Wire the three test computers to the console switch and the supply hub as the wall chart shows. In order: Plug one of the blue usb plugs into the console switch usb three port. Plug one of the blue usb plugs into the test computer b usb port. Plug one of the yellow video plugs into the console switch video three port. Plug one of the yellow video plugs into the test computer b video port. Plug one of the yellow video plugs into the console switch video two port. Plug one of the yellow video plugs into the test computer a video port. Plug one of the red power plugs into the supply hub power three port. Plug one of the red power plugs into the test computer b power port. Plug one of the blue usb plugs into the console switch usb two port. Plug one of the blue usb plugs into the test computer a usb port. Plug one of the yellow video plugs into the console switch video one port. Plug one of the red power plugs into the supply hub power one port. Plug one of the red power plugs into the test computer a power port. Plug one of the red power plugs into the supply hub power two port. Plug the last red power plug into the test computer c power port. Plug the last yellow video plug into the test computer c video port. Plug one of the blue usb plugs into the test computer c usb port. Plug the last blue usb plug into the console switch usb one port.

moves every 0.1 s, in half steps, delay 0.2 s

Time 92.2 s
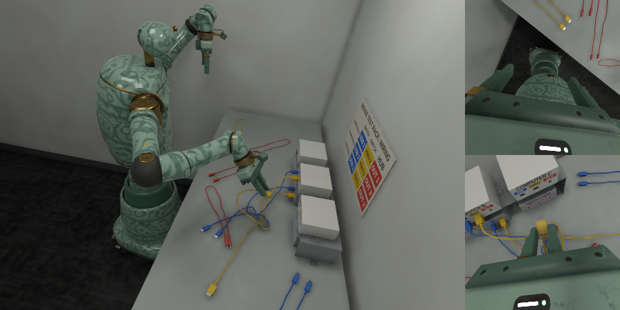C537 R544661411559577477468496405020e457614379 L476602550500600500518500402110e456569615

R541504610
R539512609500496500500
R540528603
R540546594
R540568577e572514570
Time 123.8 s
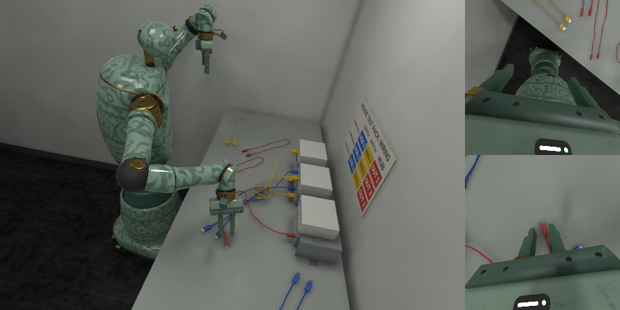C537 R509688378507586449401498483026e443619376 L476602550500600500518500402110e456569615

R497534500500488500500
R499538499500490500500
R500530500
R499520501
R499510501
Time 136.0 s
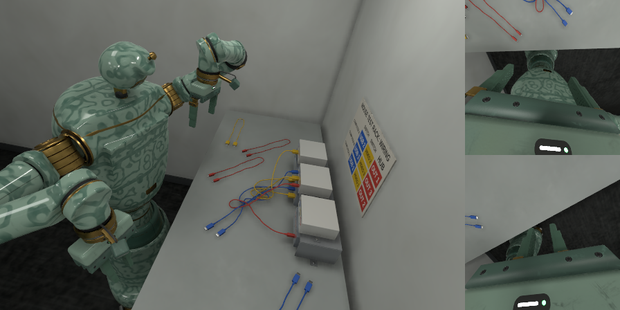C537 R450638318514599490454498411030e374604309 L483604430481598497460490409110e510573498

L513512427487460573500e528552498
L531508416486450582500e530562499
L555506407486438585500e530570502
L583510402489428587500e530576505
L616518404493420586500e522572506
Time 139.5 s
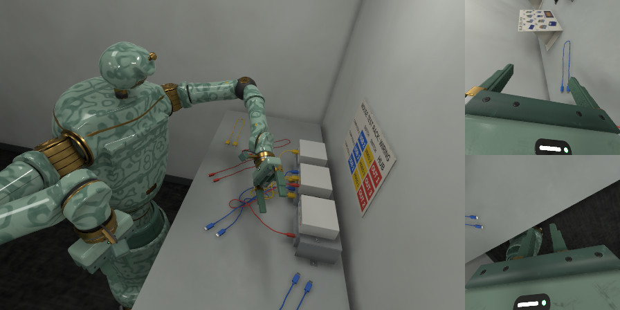C537 R450638318514599490454498411030e374604309 L534639371508540409456583533110e521598490

L397572554552478564500
L401562561552480555500
L406550564550482547500
L418538561544486538500
L433528555537490531500
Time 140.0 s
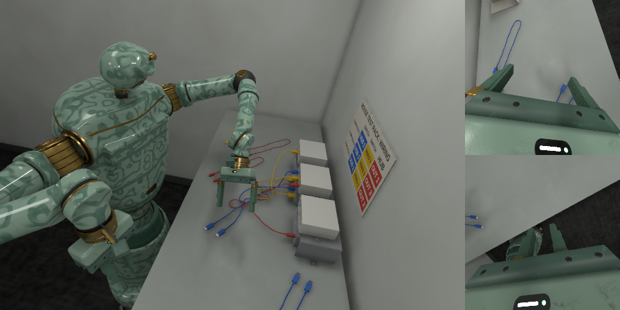C537 R450638318514599490454498411030e374604309 L508657385490576436415526545110e519590487

L451518544529492522500
L468510530521496513500
L484504515511498506500
hold
hold
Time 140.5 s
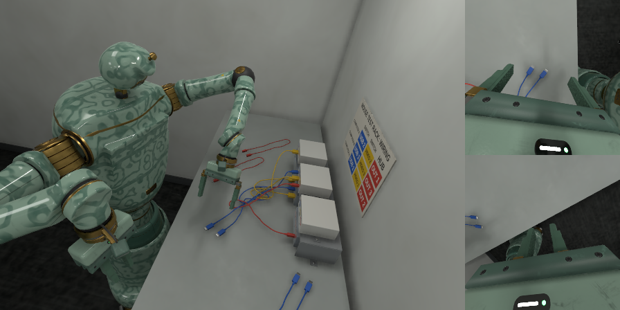C537 R450638318514599490454498411030e374604309 L496662395479587455409500542110e518587486

hold
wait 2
L496524498500500500460
L493550498500504500460
L490566498499520501460
L490568498497538500460
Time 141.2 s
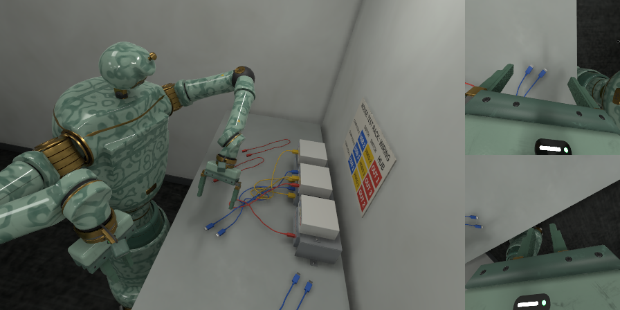C537 R450638318514599490454498411030e374604309 L496665395479587455409500542095e518590484

L489564503497552500460
L489558503499558501500
L491550503499546501500
L494544503499528501500
L497526503
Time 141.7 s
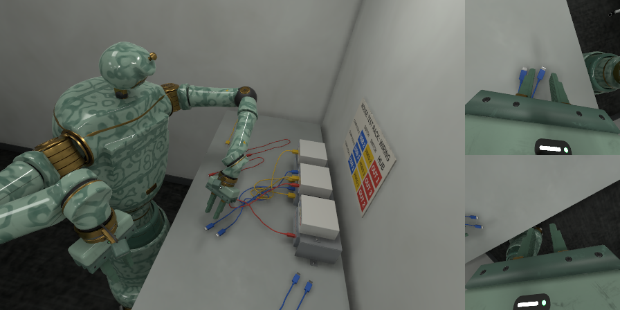C537 R450638318514599490454498411030e374604309 L494682395463586466432500574030e522611480

L499508501500504500500
hold
hold
L500500500
hold
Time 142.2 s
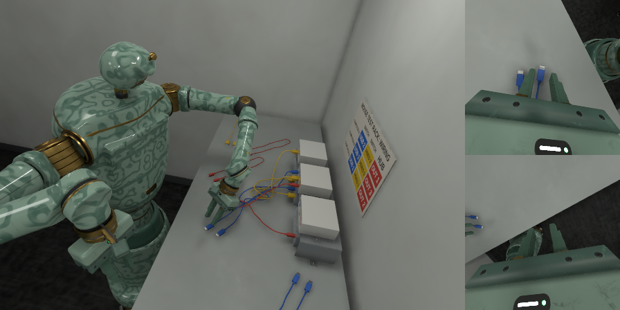C537 R450638318514599490454498411030e374604309 L493686395460586469439500579030e522615479

L500510500
L500526500e499508493
L500536500501498499500e497514491
L500534500e497518491
L497526500e499516496
L499516501e500510497
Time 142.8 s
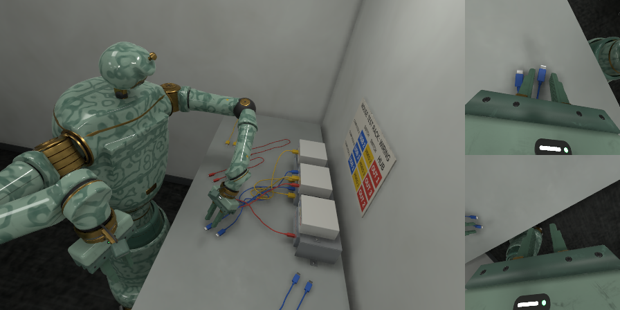C537 R450638317514599490454498411030e374604309 L494692395460586469438500579030e521618478

L500508500e500504500
hold
hold
hold
L499500501500500500470
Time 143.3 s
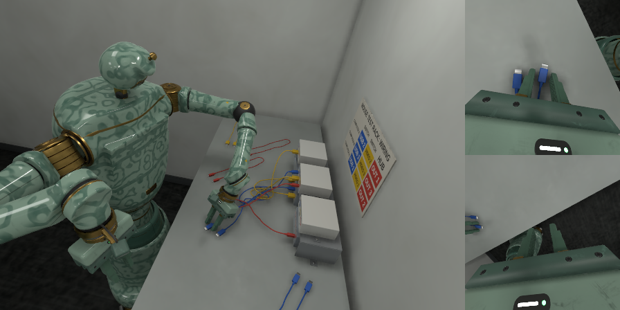C537 R450638318514599490454498411030e374604309 L494695394460586469438500579030e521619477

hold
hold
hold
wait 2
L501468501500498500500
L506438506500494500500
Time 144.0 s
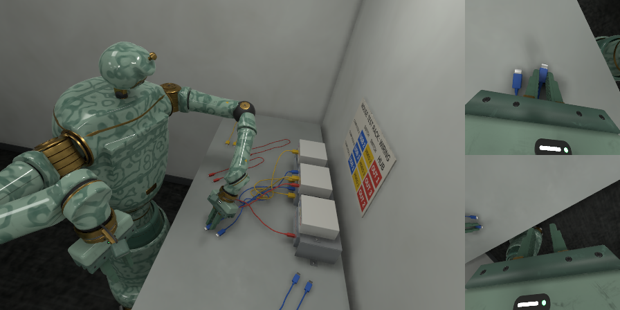C537 R450638318514599490454498411030e374604309 L494695395460586468438500579014e521619477

L522414518500482500500
L537410534499468501500e503430561
L551418551499456501500
L559436565500450500500
L562458577500446500500
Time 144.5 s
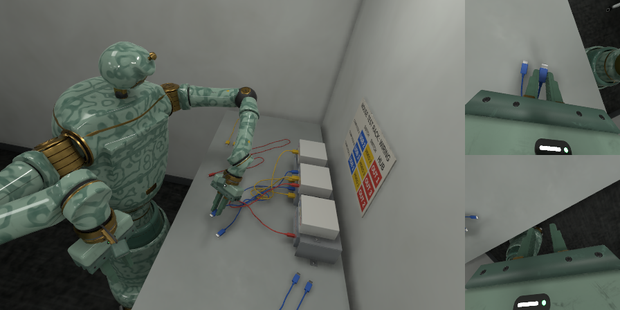C537 R450638317514599490454498411030e374604309 L501676401468586460423501563014e522604491

L563474584500442500500
L558488588500440500500
L557494589500438500500e472498601
L557498589500436500500e465526605
L558500591500434500500e461538598
